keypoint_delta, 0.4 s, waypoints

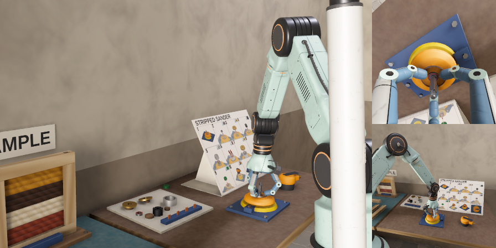R 265 470 1255, 0 100 -1, -99 0 11, 27, tips 0 -23 131, 18 10 131, -18 10 131. Base. Camera 1365, 1 18 98, 100 -3 0

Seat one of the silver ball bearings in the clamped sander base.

R501497500510499498488499500t500494501i504502501m497502500 B500500500
